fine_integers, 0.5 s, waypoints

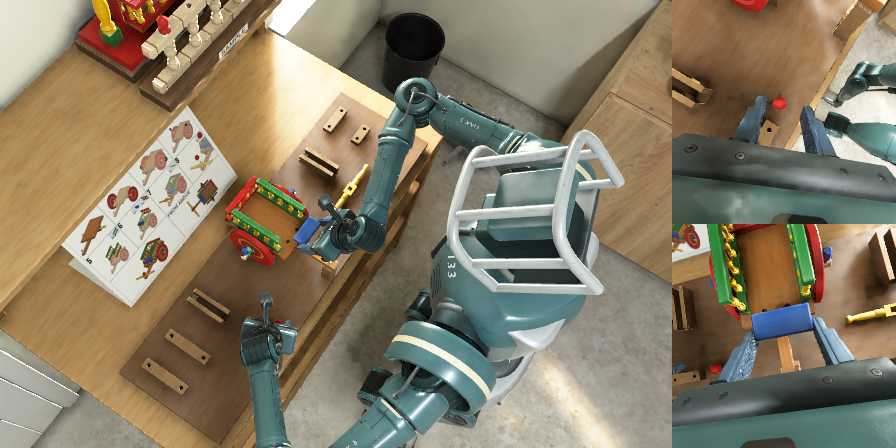R 412 31 167, 58 -1 -82, -1 -100 1, 67. L 377 229 104, 18 -49 -86, -94 -34 0, 42. Base. Camera 140 535 1547, 16 -37 -92, -84 -54 7
41212,3103,16709,29876,-106,9451,6693,37677,22914,10356,22615,-15881,6334,4218,0,0,0

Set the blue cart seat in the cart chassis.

41207,4121,16710,29922,-18,9524,5699,37670,22885,10360,22612,-15882,6337,4218,-6,-2,-1
